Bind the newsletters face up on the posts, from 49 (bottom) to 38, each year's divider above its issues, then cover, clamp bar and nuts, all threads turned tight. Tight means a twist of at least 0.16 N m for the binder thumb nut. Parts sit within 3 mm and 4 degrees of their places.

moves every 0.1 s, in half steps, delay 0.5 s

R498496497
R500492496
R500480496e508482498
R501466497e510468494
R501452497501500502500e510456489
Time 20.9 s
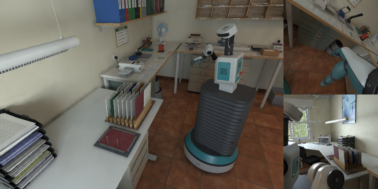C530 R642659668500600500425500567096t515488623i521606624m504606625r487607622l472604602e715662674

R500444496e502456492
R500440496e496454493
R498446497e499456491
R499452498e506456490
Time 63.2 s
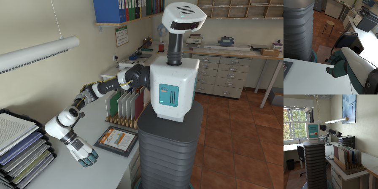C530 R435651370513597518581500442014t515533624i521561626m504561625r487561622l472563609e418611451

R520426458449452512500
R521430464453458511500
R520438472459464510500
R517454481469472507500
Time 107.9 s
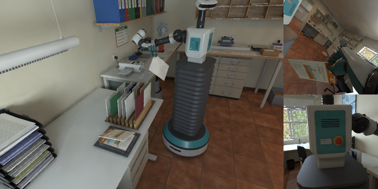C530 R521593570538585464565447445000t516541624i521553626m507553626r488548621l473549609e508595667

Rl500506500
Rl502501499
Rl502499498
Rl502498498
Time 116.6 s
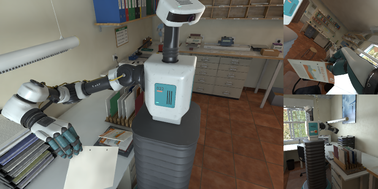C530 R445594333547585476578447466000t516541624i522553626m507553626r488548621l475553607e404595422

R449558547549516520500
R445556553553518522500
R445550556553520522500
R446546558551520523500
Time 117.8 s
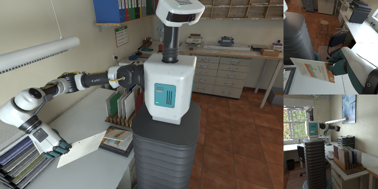C530 R419618359520590540568516428000t516541624i522553626m507553626r488548620l475553607e403584432

R496580556542536492500
R503588561540538488500
R510592564540538488500
R510588573541538490500
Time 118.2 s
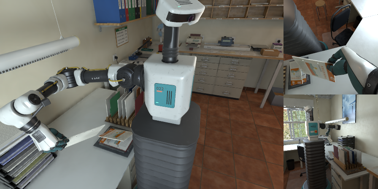C530 R410624372519575563551547428000t516540624i522553626m507553625r488548620l475553607e402577435

R513588581542540492500
R512582588543540493500
R515578596544538495500
R516572602545536497500
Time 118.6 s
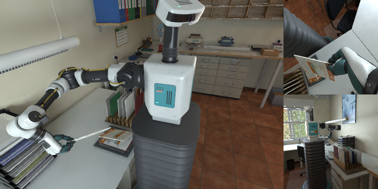C530 R409640384540554574537564433000t516540624i522553626m507552625r488547620l475553607e403579437

R516566606547536500500
R518558613546534503500
R518550617546532503500
R517542620546530503500
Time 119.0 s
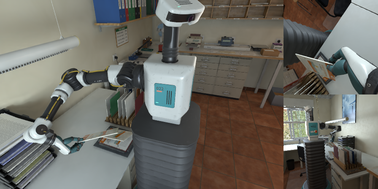C530 R412656400563529572525580446000t516540624i521553626m507552625r488547620l475553607e405583441

R518536617544530504500
R515528605538524505500
R513522585531518505500
R510518552518510503500
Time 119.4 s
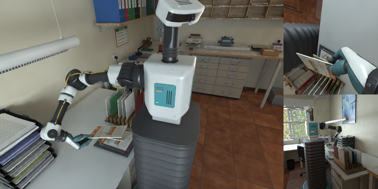C530 R416669421579508560515594468000t516540624i521553626m507552625r488547620l475553607e407586446

R507516528513506502500
R505510509
R503506501
hold
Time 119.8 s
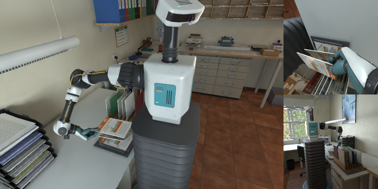C530 R419676442590495544509599493000t516540624i521553626m507552625r488547620l475553607e410588452

hold
R503496498
hold
hold
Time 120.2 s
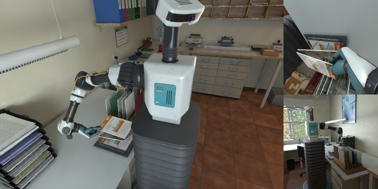C530 R420680448591493540507600500000t516540624i521553626m507552625r488547620l475553607e414593456

hold
hold
R501492497
hold
hold
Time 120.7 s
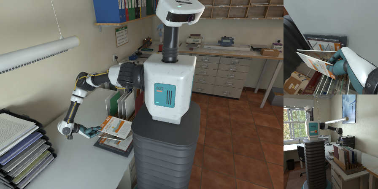C530 R420680448591493540507600500000t516540624i521553626m507552625r488547620l475553607e414594456

hold
R503496498498500501500
R503498498497502502500
R502500496496502505500
R502502496495502508500
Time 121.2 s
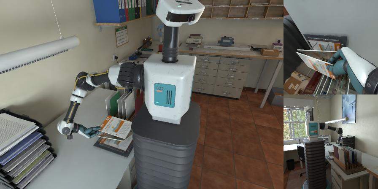C530 R420680448591493540507600500000t516540624i521553626m507552625r488547620l475553607e414593456

R502502496493502509500
R502500499494502506500
hold
hold
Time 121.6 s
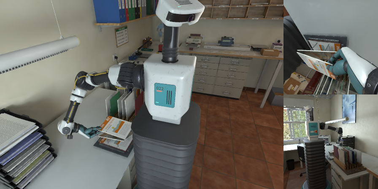C530 R420681448592495540506600499000t516540624i521553626m507552625r488547620l475553607e414593456

hold
hold
hold
R503496498501500502500
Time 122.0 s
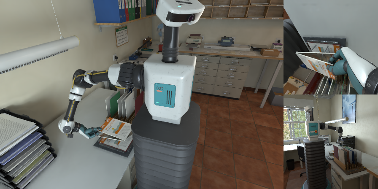C530 R420682447592501539501600494000t516540624i521553626m507552625r488547620l475553607e412589455

R502496496502500503500
R501498497500500504500
R501498497500502504500
R502502499500502504500
R502504499
R502510499
R501512497501500502500
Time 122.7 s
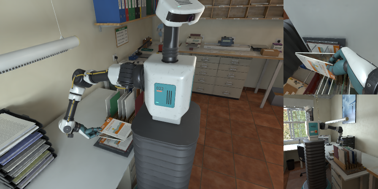C530 R420682447592502539500600495000t516540624i521553626m507552625r488547620l475553607e412588455

R502514499
R501514497
R503514498
R505512497
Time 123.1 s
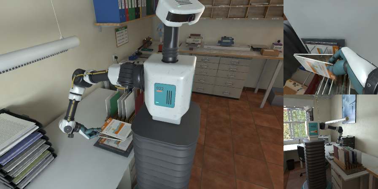C530 R420684447592504538498600495000t516540624i521553626m507552625r488548620l475553607e412588455

R505508497r501496498
R502502496
Rr501495498
Rr501494497
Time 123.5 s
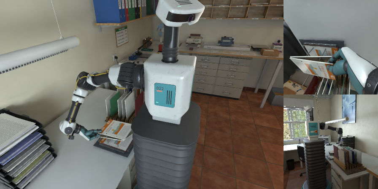C530 R420687447592505538497600495000t516539624i521552626m507552625r488549621l475553607e415594457

R502496499
hold
hold
R501492497
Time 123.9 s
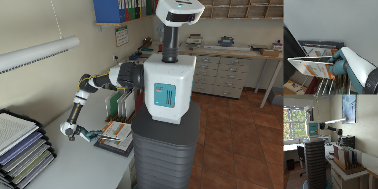C530 R420690447592505538497600495000t515539624i521552626m507553626r488550621l475553607e417598458

R501490497
R501484497
R500478500
R500472500
R501470497
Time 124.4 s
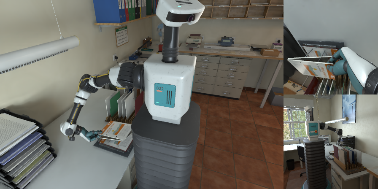C530 R420690447592505538497600495000t515539624i521552626m507553626r488550621l475553607e417598458

R501472497
R502474496
R503480498
R503484498
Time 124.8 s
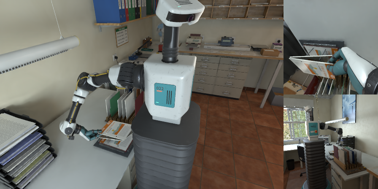C530 R420687447592505538497600495000t515540624i521552626m507553625r488550621l475553607e415595458

hold
hold
hold
hold
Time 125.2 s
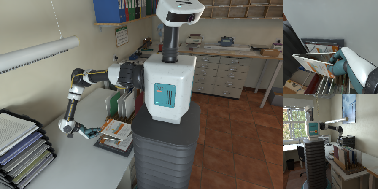C530 R420683447592505538497600495000t516539624i521552626m507552625r488549621l475553607e411587454

R500494493 B500500497
R496494486500498500500 B500501493
R493494481500494500500 B501501488
R492494475502492499500 B501501484
R492494470502492499500 B501502481
R489494469500492500500 B500502481
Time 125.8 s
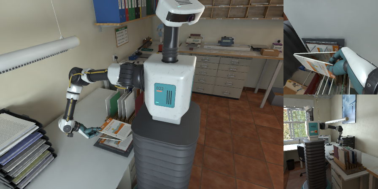C530 R420682447592505538497600495000t516539624i521552626m507552625r488548620l475553607e409584452

R490494471500492500500 B500502482
R489494474500494500500 B501501483
R492496479500496500500 B501501486
R495496484500496500500 B500501491
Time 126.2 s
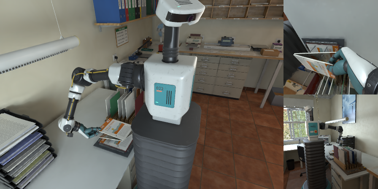C530 R420682447592505538497600495000t516539624i521552626m507552625r488548620l475553607e412587456

R499496491
hold
hold
hold
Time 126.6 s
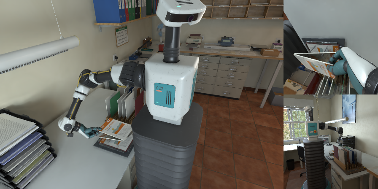C530 R420682447592505538497600495000t516539624i521552626m507552625r488548620l475553607e418593462

R502496499503500501500
hold
R503498498504500502500
R503500498506500503500
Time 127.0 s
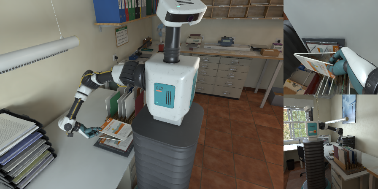C530 R420682447592505538497600494000t516539624i521552626m507552625r488548620l475553607e420595464

R503502498506498503500
R502506499505498504500
R502510499504500502500
R502512499
R502514499
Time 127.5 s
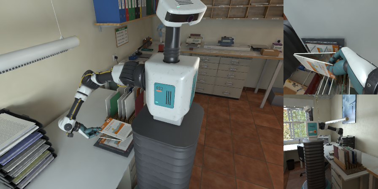C530 R420682447592505539496600496000t516539624i521552626m507552625r488548620l475553607e420595464

R502516499
R503514498
R502512496
R503508498
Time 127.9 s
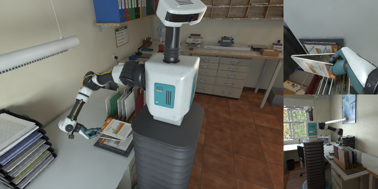C530 R420684447592506539494600499000t516539624i521552626m507552625r488549621l475553607e421598464

R501504497
R502500499
hold
hold
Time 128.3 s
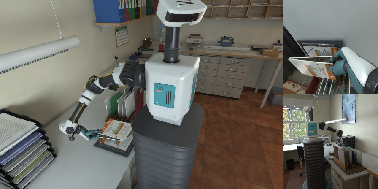C530 R420687447592506539494600499000t515539624i521552626m507553625r488550621l475553607e425604464

hold
hold
hold
hold
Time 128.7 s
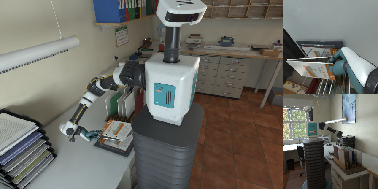C530 R420689447592506539494600499000t515539624i521551626m507553626r488550621l475553607e426607464

R502498499
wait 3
R502492496
R501490497
R502484499501500502500
R502480499
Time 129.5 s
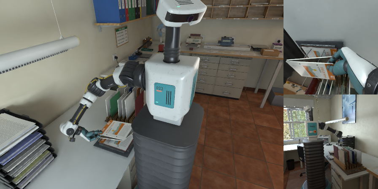C530 R420689447592506539494600499000t515539624i521551626m507553626r488550621l475553607e426607464

R502474499
R501472497
R501472497
R501474497
R503480498
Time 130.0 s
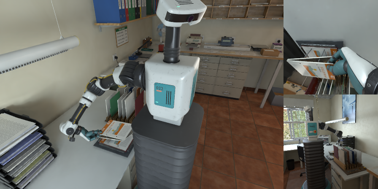C530 R420688447592506539494600499000t515539624i521551626m507553626r488550621l475553607e425606464

R503484498
hold
hold
hold
